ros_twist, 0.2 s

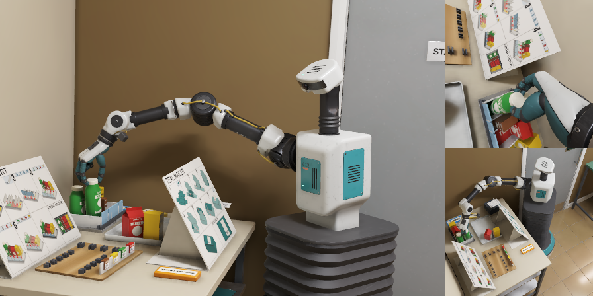R 562 -587 1036, -11 -11 -99, 99 -13 -9, 30, tips 15 23 124, 24 68 126, 6 69 125, -10 43 56, -22 42 51. Base. Camera 1442 1333 1470, -59 -79 -14, -80 59 5

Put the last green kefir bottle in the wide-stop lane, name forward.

twist: {linear: {x: -0.025, y: -0.027, z: -0.057}, angular: {x: 0.20, y: -0.22, z: 0.00}}
gripper: {position: 0.015}
thumb: {thumb_x: 0.000, thumb_y: 0.000, thumb_z: 0.000}
index: {index_x: 0.000, index_y: 0.000, index_z: 0.000}
middle: {middle_x: 0.000, middle_y: 0.000, middle_z: 0.000}
ring: {ring_x: 0.000, ring_y: 0.000, ring_z: 0.000}
little: {little_x: 0.000, little_y: 0.000, little_z: 0.000}
cmd_vel: {linear: {x: 0.000, y: 0.000}, angular: {z: 0.00}}
